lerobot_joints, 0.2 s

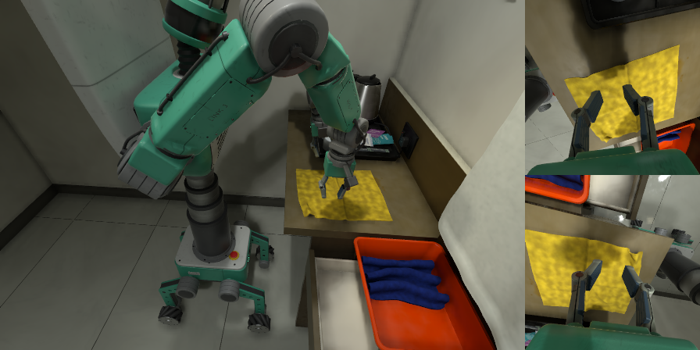R joints 140 2 30 110 -33 -39 -40, 444 -124 869, 0 0 -100, -100 1 0, 35. L joints 135 8 43 116 -68 -42 -7, 440 88 870, 19 0 -98, 98 0 19, 35. Torso joints 220. Base. Camera 287 -686 1400, -7 76 -64, 100 8 -1
{"right_j1.pos": 139.8, "right_j2.pos": 2.4, "right_j3.pos": 29.5, "right_j4.pos": 110.3, "right_j5.pos": -33.4, "right_j6.pos": -39.0, "right_j7.pos": -40.2, "right_grip.pos": 30, "left_j1.pos": 134.8, "left_j2.pos": 7.6, "left_j3.pos": 42.7, "left_j4.pos": 115.7, "left_j5.pos": -67.9, "left_j6.pos": -41.9, "left_j7.pos": -6.7, "left_grip.pos": 30, "t1.pos": 220.5, "forward.pos": 0.0, "left.pos": 0.0, "turn_left.pos": 0.0}

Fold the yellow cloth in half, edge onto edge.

{"right_j1.pos": 136.3, "right_j2.pos": 3.6, "right_j3.pos": 29.3, "right_j4.pos": 102.7, "right_j5.pos": -33.4, "right_j6.pos": -43.5, "right_j7.pos": -44.0, "right_grip.pos": 30, "left_j1.pos": 127.3, "left_j2.pos": 9.8, "left_j3.pos": 46.3, "left_j4.pos": 102.0, "left_j5.pos": -58.6, "left_j6.pos": -52.2, "left_j7.pos": -22.4, "left_grip.pos": 30, "t1.pos": 219.7, "forward.pos": 0.0, "left.pos": 0.1, "turn_left.pos": 0.0}
